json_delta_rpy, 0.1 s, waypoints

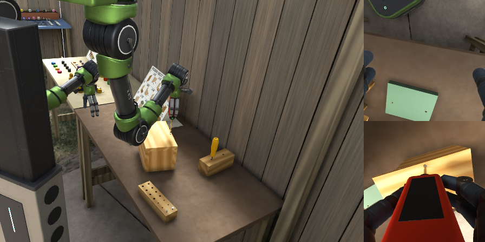R 558 -256 1127, 1 -1 -100, -90 -44 -1, 35, tips 0 -25 143, 12 26 145, -12 27 146. L 483 179 1045, -10 -9 -99, 53 84 -13, 125, tips 0 72 146, 12 -70 147, -12 -70 147. Base. Camera -647 -692 1781, 84 27 -48, 36 -93 11

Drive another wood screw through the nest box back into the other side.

{"right": {"position": {"x": -0.4, "y": 0.4, "z": -15.0}, "rotation": {"roll": 0.0, "pitch": 0.8, "yaw": -0.9}, "grip": 0.16, "thumb": {"thumb_x": 0.0, "thumb_y": 39.5, "thumb_z": -22.5}, "index": {"index_x": 0.0, "index_y": -35.0, "index_z": -14.8}, "middle": {"middle_x": 0.0, "middle_y": -34.6, "middle_z": -14.7}}, "left": {"position": {"x": 1.7, "y": -0.8, "z": -0.7}, "rotation": {"roll": 0.2, "pitch": 0.1, "yaw": 0.0}, "thumb": {"thumb_x": 0.0, "thumb_y": -0.9, "thumb_z": 0.1}, "index": {"index_x": 0.0, "index_y": 0.1, "index_z": 0.1}, "middle": {"middle_x": 0.0, "middle_y": -0.1, "middle_z": 0.7}}, "base": {"forward": 0.2, "left": -0.3, "turn_left": 0.0}}
